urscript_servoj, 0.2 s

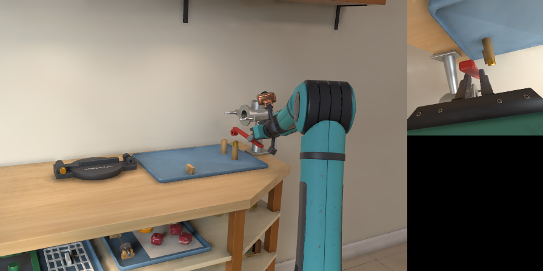R joints 46 13 98 66 29 -79, 736 -564 105, 84 -23 -49, 27 96 0, 19. Camera -286 674 530, 70 -66 -26, -68 -73 4
servoj([0.8092, 0.2222, 1.7076, 1.1558, 0.5077, -1.3835])
rq_move(210)

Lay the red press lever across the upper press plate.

servoj([0.8105, 0.2185, 1.7082, 1.1696, 0.5080, -1.3948])
rq_move(255)
